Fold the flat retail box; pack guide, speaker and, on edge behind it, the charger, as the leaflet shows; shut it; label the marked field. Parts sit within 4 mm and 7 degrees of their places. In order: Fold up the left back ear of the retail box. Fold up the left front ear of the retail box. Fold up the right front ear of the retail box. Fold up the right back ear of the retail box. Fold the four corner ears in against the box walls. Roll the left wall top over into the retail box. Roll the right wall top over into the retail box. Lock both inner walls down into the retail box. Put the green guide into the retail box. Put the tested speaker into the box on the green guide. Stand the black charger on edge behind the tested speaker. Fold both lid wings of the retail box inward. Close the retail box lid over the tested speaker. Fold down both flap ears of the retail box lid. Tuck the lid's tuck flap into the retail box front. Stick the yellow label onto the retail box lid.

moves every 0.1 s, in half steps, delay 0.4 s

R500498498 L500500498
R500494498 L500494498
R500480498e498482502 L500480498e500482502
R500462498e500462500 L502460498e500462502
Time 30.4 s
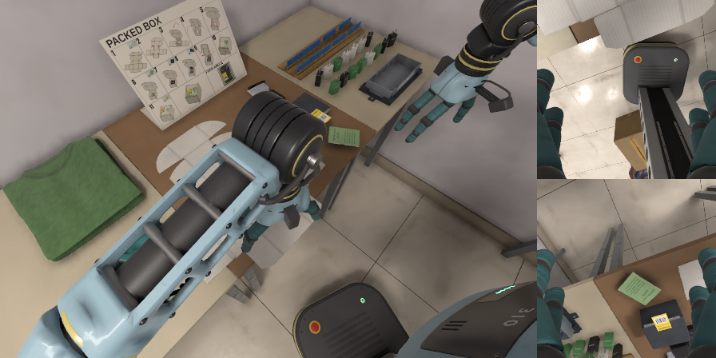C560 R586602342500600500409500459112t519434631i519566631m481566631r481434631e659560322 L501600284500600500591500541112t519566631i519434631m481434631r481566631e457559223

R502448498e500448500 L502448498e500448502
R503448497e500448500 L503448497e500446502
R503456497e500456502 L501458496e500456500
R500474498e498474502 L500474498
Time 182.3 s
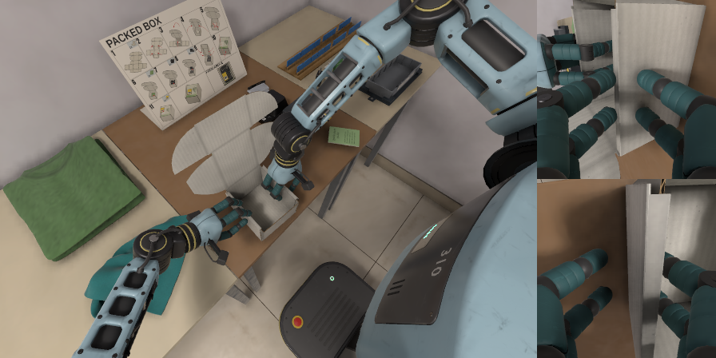C560 R505653328492600494424490436030t519477631i519524631m481524632r481477631e565551356 L479643306566550556462587468016t519516631i519484631m481484631r481516631e449583206

hold
R495486495498498502500t500505500i500495500m500494500r500505500
R490472492497496505500
R492462492491496512500t500506500i500495500r500505500
R497462497483498519500t500502500i500498500m500498500r500502500 Li500505498
R504466501476500525500t500507498i500490497m500490497r500510497
R505472503473500531500t500501500i500497500m500498500r500503500
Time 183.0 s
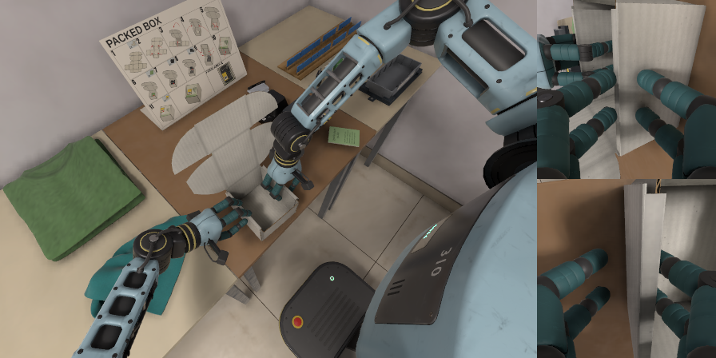C560 R504651328492599493425489435024t519480631i519521631m481520631r481479631e566551356 L479643306566550556462587468016t519516631i519484631m481484631r481516631e449583206

R507480504470500534500t500506498i500492497m500491497r500508497
R507484504470500534500t500498501i500502501m500502501r500498501
R507488504470500534500m500503501
R507488504470500534500
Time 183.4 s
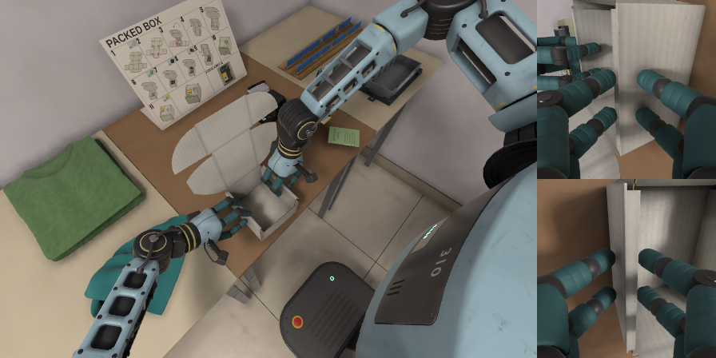C560 R504645327478596481428471437012t519486630i519514630m481514630r481486630e576551361 L479643306566550556462587468016t519516631i519484631m481484631r481516631e449583206

R507492504470500534500i500502501
R507494506470500534500
R507498506470500534500
R507502506472500533500
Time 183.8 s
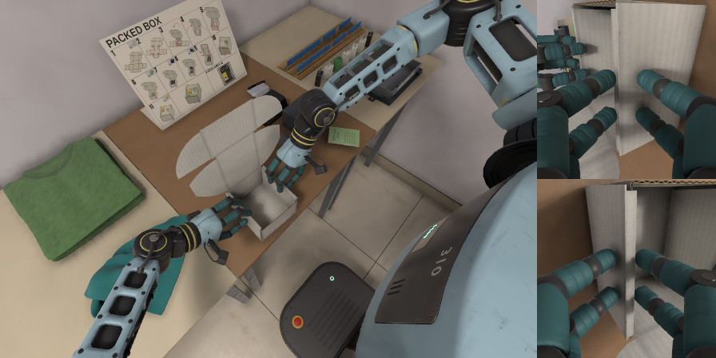C560 R504643327461586466435449444014t519484631i519515630m481515631r481485630e588556365 L479643306566550556462587468016t519516631i519484631m481484631r481516631e449583206

R507508506473500531500
R507512506475500529500
R505510503483500521500
Lr500500499
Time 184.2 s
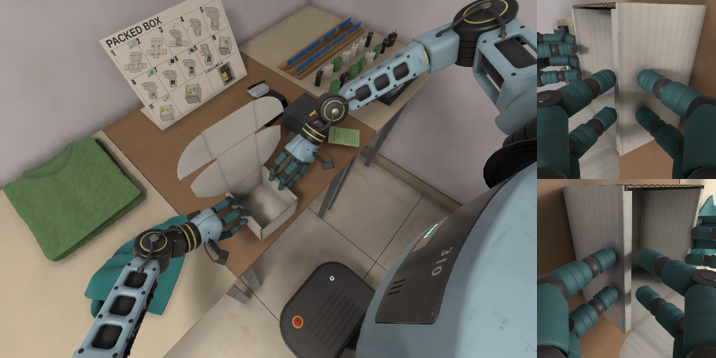C560 R505641328444566451450425456016t519484631i519516631m481516631r481484631e604572366 L479643306566550556462587468016t519516631i519484631m481484631r481516631e449583206

hold
hold
hold
Lr500500501
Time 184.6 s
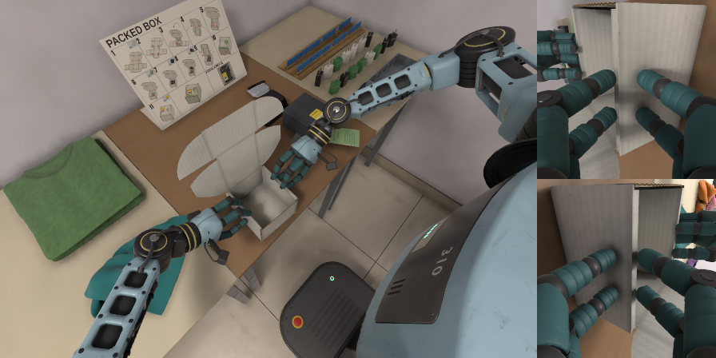C560 R506643329436553444460415465016t519484631i519516631m481516631r481484631e610580364 L479643306566550556462587468016t519516631i519484631m481484631r481516631e449583206

R500492498t500494500i500506500m500506500r500494500 L502500500
R502454500t500482500i500518500m500518500r500482500 L502488500i500505499
R505414503504498501500t500472500i500528500m500529500r500471500 L502474498
R517402514514490503500t500465500i500536500m500536500r500464500 L502462498
R529418525525480506500t500469500i500532500m500532500r500468500 L505456497i500499500m500499500
